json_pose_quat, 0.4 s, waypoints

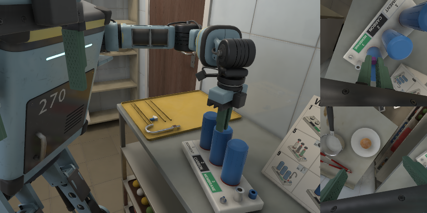R 320 -291 431, 0 0 -100, 0 100 0, 110. L 515 124 203, 0 1 -100, 53 85 0, 10. Base. Camera 500 -466 536, -25 86 -44, 95 30 4
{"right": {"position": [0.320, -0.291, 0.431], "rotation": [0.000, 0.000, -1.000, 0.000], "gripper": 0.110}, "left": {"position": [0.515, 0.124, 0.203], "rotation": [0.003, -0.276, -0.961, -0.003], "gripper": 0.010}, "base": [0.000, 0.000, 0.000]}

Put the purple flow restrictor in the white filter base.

{"right": {"position": [0.320, -0.290, 0.431]}, "left": {"position": [0.572, 0.053, 0.183], "rotation": [-0.001, -0.331, -0.944, -0.006], "gripper": 0.008}}
